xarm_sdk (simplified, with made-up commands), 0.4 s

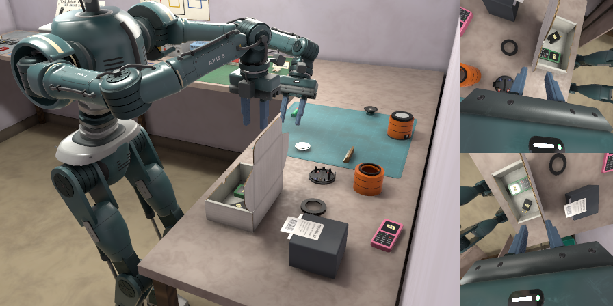R 529 -44 293, 0 0 -100, 99 -11 0, 36. L 541 169 207, 1 -58 -81, -100 -7 4, 36. Base. Camera 924 -888 738, -42 76 -49, 89 46 -5
right.set_servo_cartesian([529.3, -43.8, 292.9, -179.8, -0.2, 83.7])
right.set_gripper_position(280)
left.set_servo_cartesian([540.7, 168.9, 206.8, 177.5, -35.4, -84.7])
left.set_gripper_position(278)
base.move(0.0, 0.0, 0.0)

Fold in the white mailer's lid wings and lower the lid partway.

right.set_servo_cartesian([543.9, -56.2, 292.1, -180.2, 0.1, 89.5])
left.set_servo_cartesian([541.8, 165.2, 205.0, 180.2, -37.1, -89.6])
base.move(0.1, 0.0, 0.0)
